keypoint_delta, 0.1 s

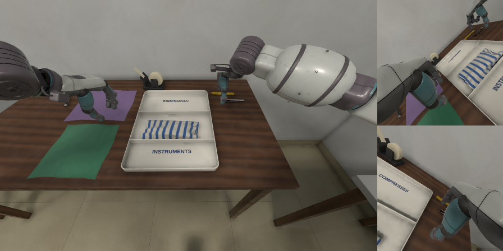R 153 414 565, -1 100 -1, -1 1 100, 57, tips 21 5 154, 21 112 155, 8 54 93. L -292 349 378, 0 100 9, -31 8 -95, 40, tips 21 -28 153, 30 -88 155, 6 -88 155. Base. Head 0 49. Camera 1322, 0 75 66, 100 0 0

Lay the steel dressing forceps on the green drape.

R519503512500500506500500494t500503500i500495500m500501500 L500500500t500499500i500500500m499500500 B500500500 E500500
